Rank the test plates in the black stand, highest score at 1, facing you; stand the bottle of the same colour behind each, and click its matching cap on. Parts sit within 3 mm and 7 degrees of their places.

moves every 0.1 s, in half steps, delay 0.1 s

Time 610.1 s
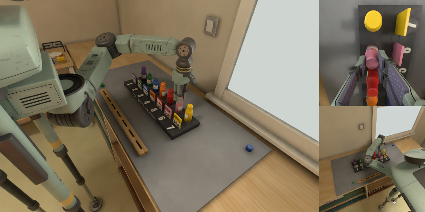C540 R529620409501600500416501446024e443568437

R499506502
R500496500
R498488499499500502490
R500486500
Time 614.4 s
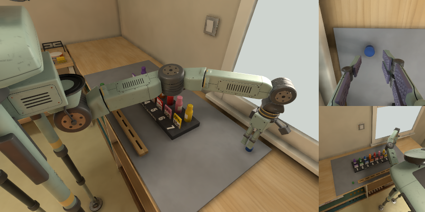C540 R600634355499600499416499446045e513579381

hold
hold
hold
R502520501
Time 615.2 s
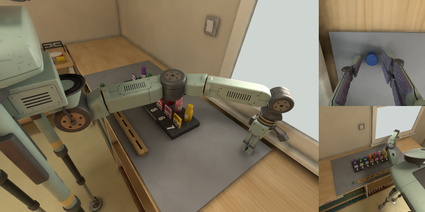C540 R602643355500600500416500446044e514584379

R500510500
hold
hold
hold
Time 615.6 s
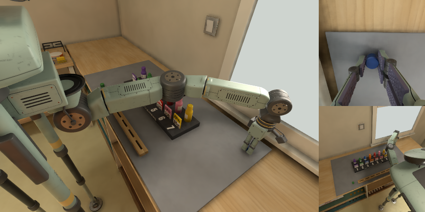C540 R602644355500600500416500446025e514584379

R500490500
R497480501
R491470510500500500490
R479466520
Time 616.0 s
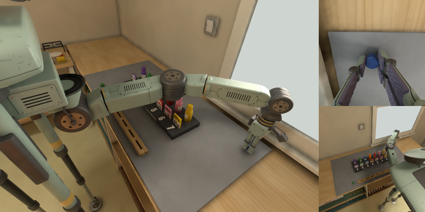C540 R601642355500600500416500446025e514583379

R457462543
R435458563
R423462576
R422466578
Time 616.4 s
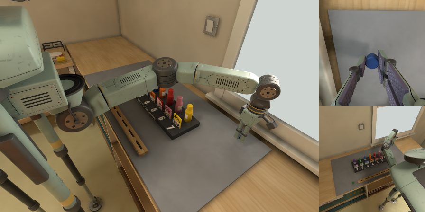C540 R589633367501600500416501446024e504576399

R420470579
R420468577
R420468579
R420468579
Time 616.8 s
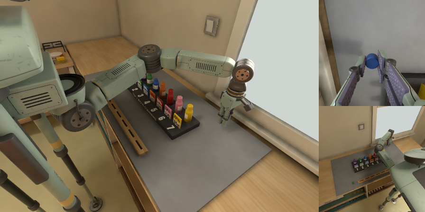C540 R573626383501600500416501446024e488571416

R422468580
R419468581
R420468577
R422470578
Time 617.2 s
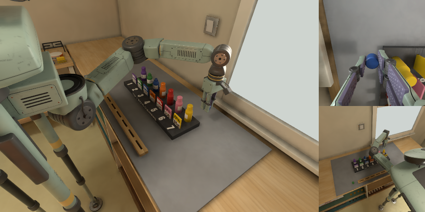C540 R556620400501600500416501446024e470567427

R422468580
R420468579
R420468577
R420468579
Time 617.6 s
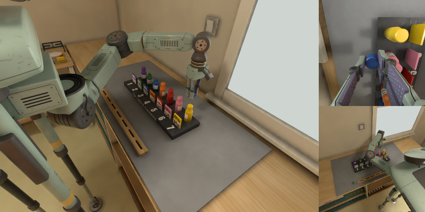C540 R540613416501600500416500446024e452564434

R422470578
R422470578
R422470580
R422468578
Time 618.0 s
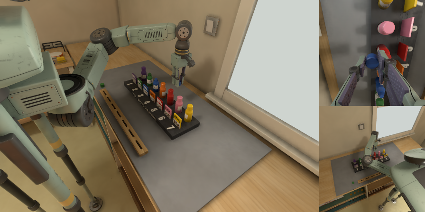C540 R523607432500600500416500446024e435563437

R422470578
R420472577
R420486579
R425506575
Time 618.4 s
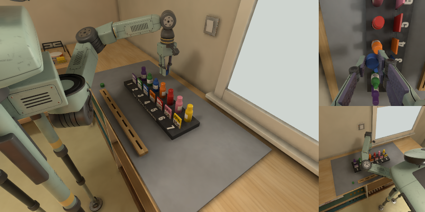C540 R509601447500600500416500446024e423563437

R444540557
R464568535
R484570516
R494552506
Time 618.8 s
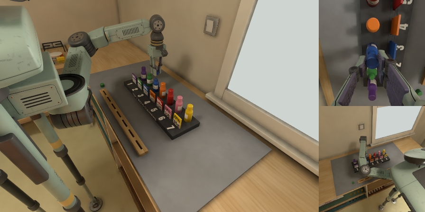C540 R498612457500600500416500446024e412570437

R500528500
hold
hold
hold
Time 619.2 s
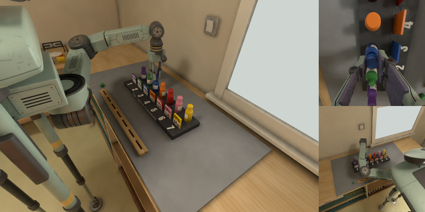C540 R498616457500600500416500446024e412571438

hold
R499502502
R499506502
R500512500
R500516500
R500518500
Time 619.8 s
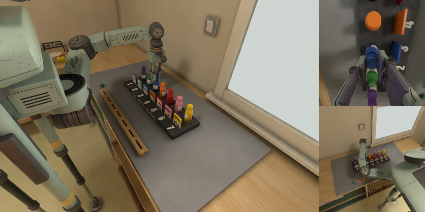C540 R498617458500600500416500446024e411572438

R500520500
R501520498
R500524500
R500528500
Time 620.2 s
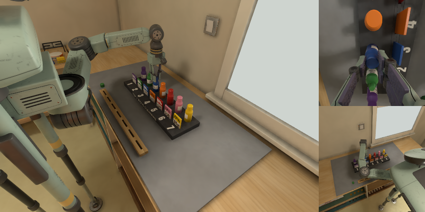C540 R498619458500600501416501446024e411573438

hold
hold
R500518500
R500508500
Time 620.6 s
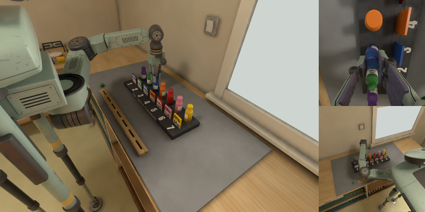C540 R498620458501600501416501446024e411574438

R500498500
R500490500
R500488500
hold
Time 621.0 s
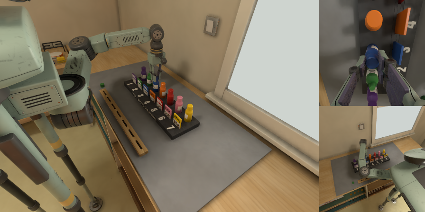C540 R498618458500600500416500446024e411573438

hold
hold
R498504499
R498510499500500500518
R500510500
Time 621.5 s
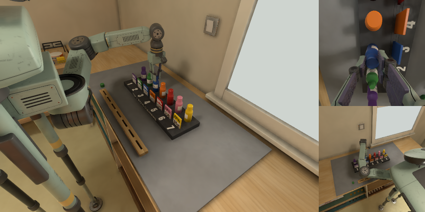C540 R498619458500600500416500446024e411573438

hold
hold
hold
hold
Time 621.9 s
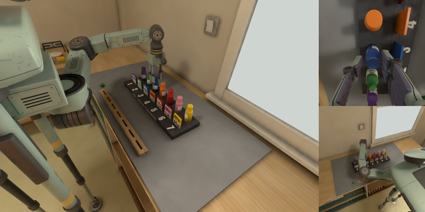C540 R498620458500600500416500446043e411573438

hold
hold
R500482500
R500464500
R498464499
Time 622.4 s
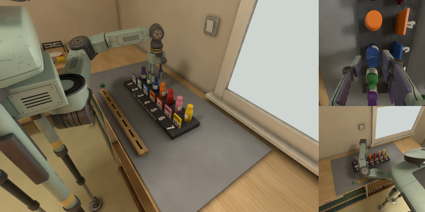C540 R498616458500600500416500446043e412571438

R491474501500500500503
R459482510
R425482518
R401496521e413486470
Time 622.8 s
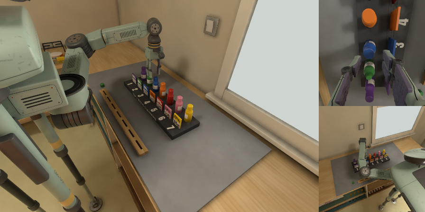C540 R490611459500600500416500446046e405570436

R395516521e407490464
R394530523500500500500e409504462
R396532523e417522465
R392532522
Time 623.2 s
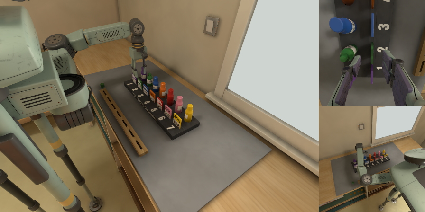C540 R468616464501600500416500446046e386570428

R392530522
R394530523
R393530524
R396530523
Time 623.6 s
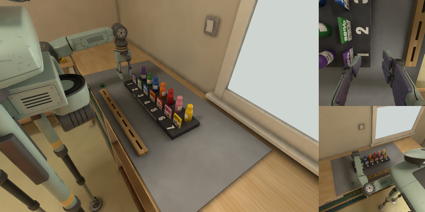C540 R446622469501600500416501446046e371576419

R392532522
R395530521
R396530521
R401532521
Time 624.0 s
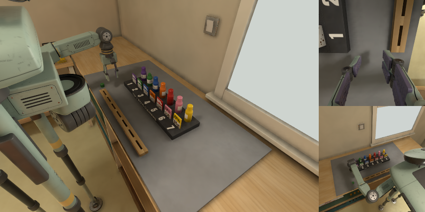C540 R426628473501600500416500446046e363580412

R414532519
R439530514
R460528508
R480518504
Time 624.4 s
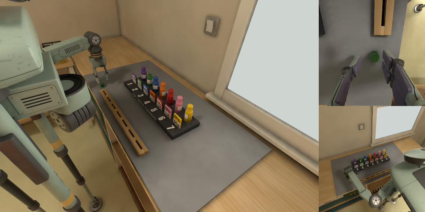C540 R411634476501600500416500446046e356584405

hold
hold
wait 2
R500516500
R500534500
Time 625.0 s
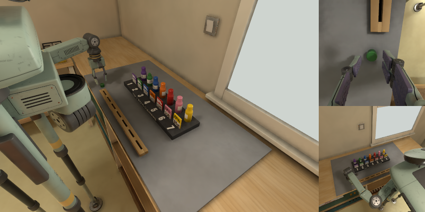C540 R409636476500600500416500446046e356586404

R500540500
R500532500500500500471
R500518500
R500510500
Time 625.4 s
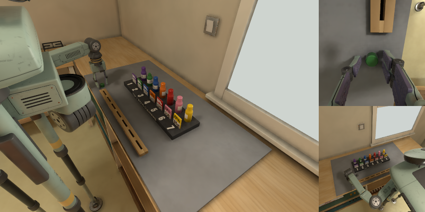C540 R409643476500600500416500446044e355589404

R500504500
hold
hold
hold
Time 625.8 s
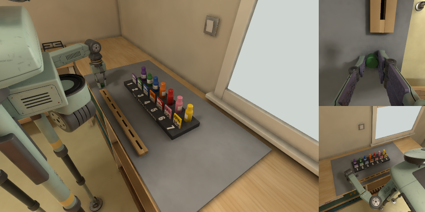C540 R409644476500600500416500446025e355589404

hold
R500490500
R500480500
R506468500
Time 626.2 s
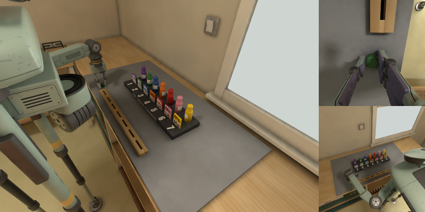C540 R409643476500600500416500446024e355588404

R517460499
R547448498
R577446497500500500490
R597450498
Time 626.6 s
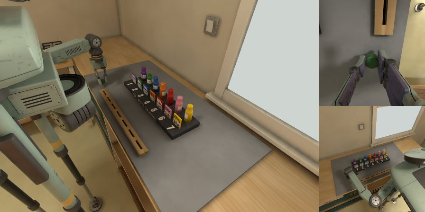C540 R413635476500600500416500446024e357585406

R604460498
R609464495
R609466495
R606468496
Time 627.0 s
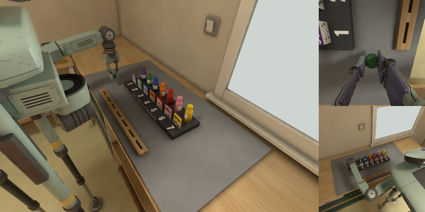C540 R435626475500600500416500446024e368579416

R610466498
R608468497
R606468496
R607468494
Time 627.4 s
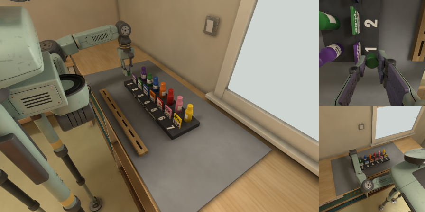C540 R460618475500600500416500446024e386572429

R609468495
R602474497
R589484497
R560504496
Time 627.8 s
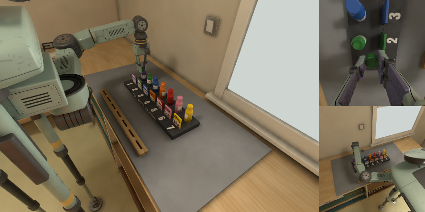C540 R482612474500600500416500446024e404568435

R530520499
R511520499
hold
R500502500
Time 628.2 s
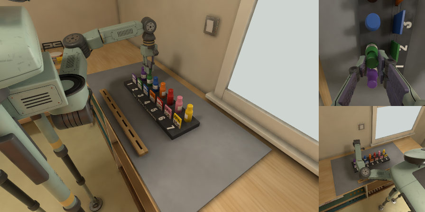C540 R488615473500600500416500446024e407570436

hold
hold
hold
R500504500
R500508500
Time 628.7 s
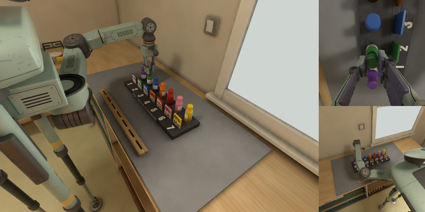C540 R488615473500600500416500446024e407570436

R500512500
R500514500
R500518500
R500520500
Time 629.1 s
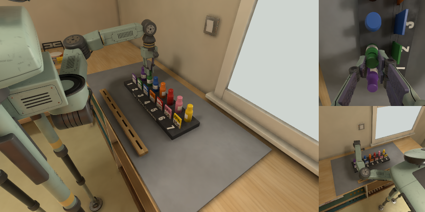C540 R488618473500600500416500446024e406571436

R500522500
R500524500
R500528500
hold
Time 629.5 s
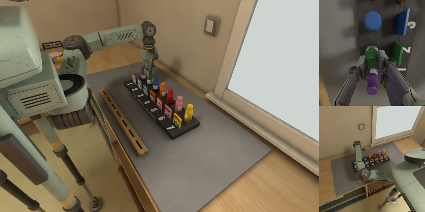C540 R488619473501600501416501446024e406572437

hold
R499518502
R499508502
R500498500
R500490500
R500488500
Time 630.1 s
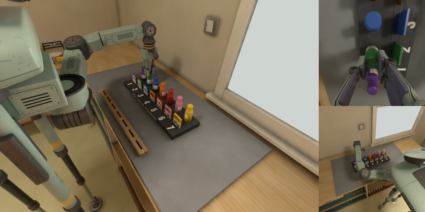C540 R488619473500600500416500446024e406572436

hold
hold
hold
R500504500
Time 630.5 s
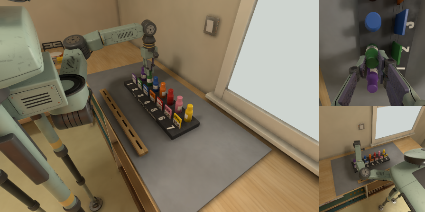C540 R488618473500600500416500446024e406571436

R498510499500500500518
hold
hold
hold
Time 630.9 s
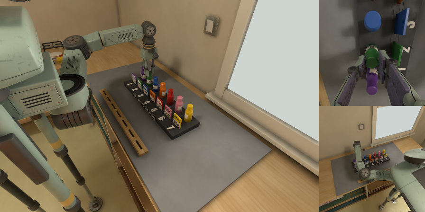C540 R487619473500600500416500446031e406572436

hold
hold
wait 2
R500480500
R500456500500500500521
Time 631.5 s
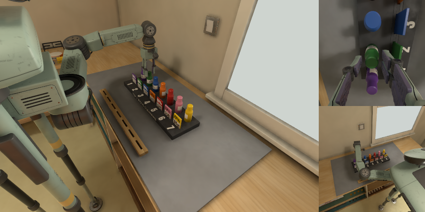C540 R487619473500600500416500446042e406571436

R496434492
R491424482
R481426460
R471436440
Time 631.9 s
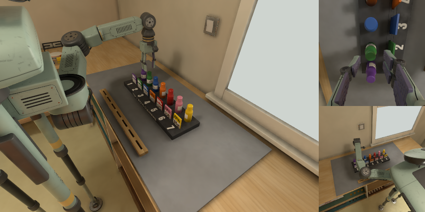C540 R486605471500600500416501446057e405564434

R462456423
R459474418
R461486420
R464490430
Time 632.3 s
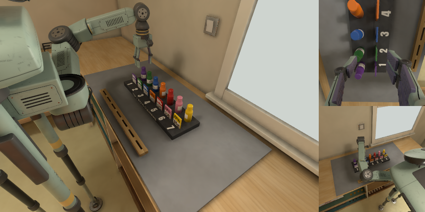C540 R479596455500600501416501446064e394560428

R474494445
R481496460
R490500480
hold
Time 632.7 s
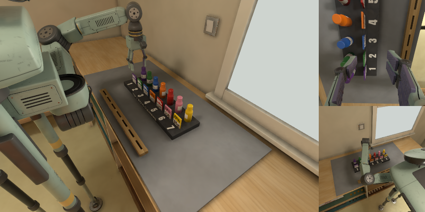C540 R474595444500600501416501446064e389559425

R500500500
R500500500
hold
hold
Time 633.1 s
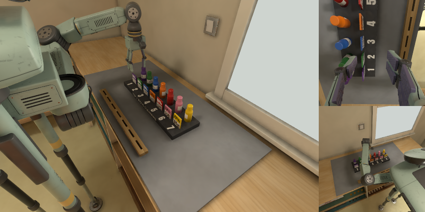C540 R473595444500600500416500446064e389559425

hold
hold
hold
hold
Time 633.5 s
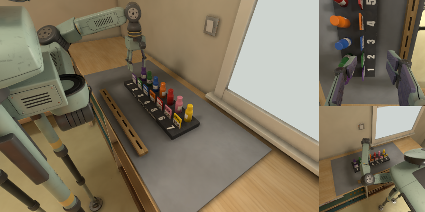C540 R473595444500600500416500446063e389559425

hold
hold
hold
hold
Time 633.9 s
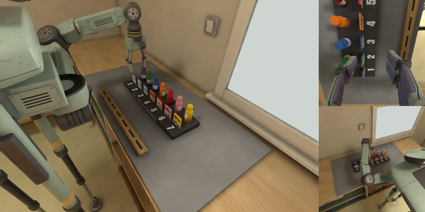C540 R473595444500600500416500446063e389559425

done
